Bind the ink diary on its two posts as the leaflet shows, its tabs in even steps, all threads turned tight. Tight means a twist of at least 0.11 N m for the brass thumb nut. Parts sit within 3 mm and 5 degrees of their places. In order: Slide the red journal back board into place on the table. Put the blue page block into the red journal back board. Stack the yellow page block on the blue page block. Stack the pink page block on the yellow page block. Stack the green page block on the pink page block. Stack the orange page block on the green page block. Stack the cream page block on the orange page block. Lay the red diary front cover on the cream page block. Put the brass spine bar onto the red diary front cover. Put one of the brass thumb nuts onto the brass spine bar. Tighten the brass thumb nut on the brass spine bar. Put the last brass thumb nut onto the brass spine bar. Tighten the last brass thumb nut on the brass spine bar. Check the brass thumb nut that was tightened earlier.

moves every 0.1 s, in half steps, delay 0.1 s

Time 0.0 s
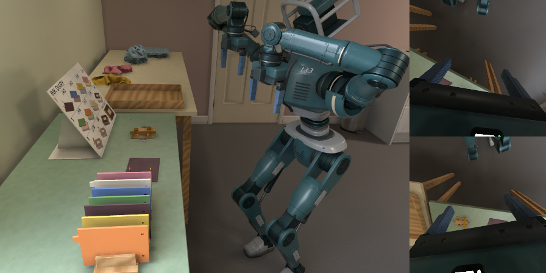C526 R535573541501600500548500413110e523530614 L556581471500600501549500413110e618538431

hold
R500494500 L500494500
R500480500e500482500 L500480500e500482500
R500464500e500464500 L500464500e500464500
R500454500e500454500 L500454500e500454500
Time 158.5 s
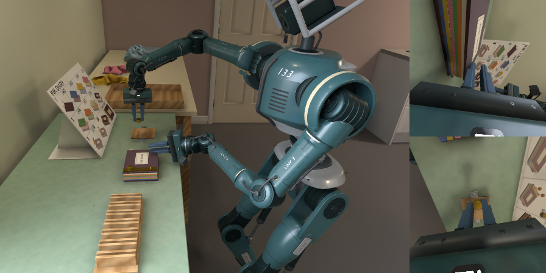C526 R445626526499600500405500467019e499551575 L460638493403522514478402503012e557631425

R528500413500464498500
R528502413500464500500
R528502413500464500500e477490454
R528500411500464500500
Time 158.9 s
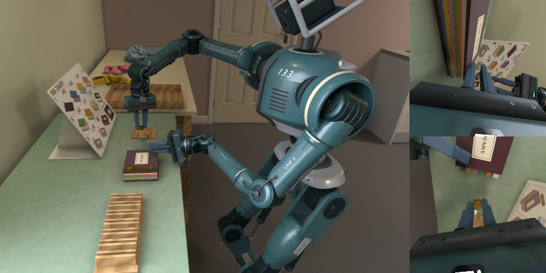C526 R452626507500600501418500443019e494550565 L460638493403522514478402503011e557631425

R528500413500464500500
R530502414498464500500
R528502413498464500500
R528504413500464500500
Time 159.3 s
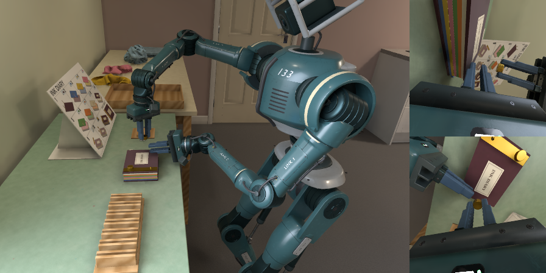C526 R458626488500600500437500423019e489550553 L460638493403522514478402503012e557631425

R528510413500464500500
R528514415500466500500e487502431
R524518425500468500500
R520520436500472500500
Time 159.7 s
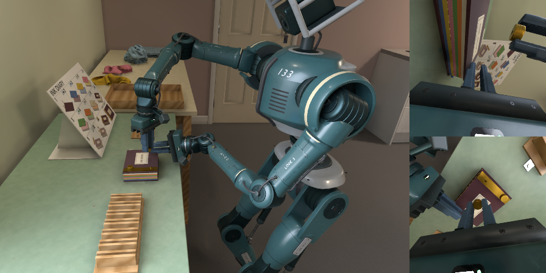C526 R464629470500600500459500409019e486551538 L460638493403522514478402503012e557631425

R513518457500482500500
R507514479500492500500
R503508492
hold
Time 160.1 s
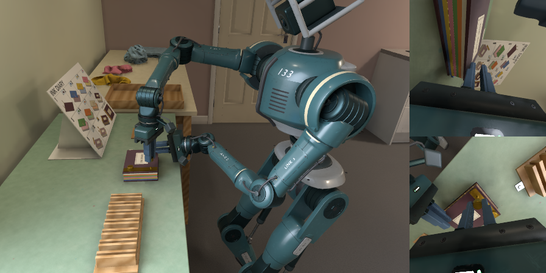C526 R466632464500600500467500406019e485553533 L460638493403522514478402503012e557631425

hold
hold
hold
R498500502
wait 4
R500504500
R500510500
R498512502
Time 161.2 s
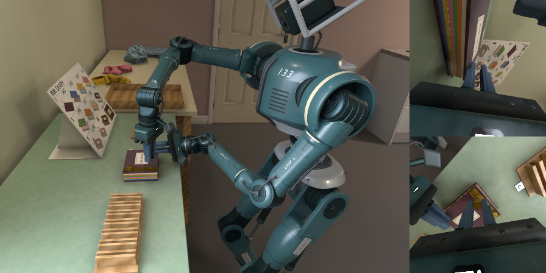C526 R466632464500600500467500406019e485553533 L460638493403522514478402503012e557631425

R498512502
R500512500
R500512500
R498512500
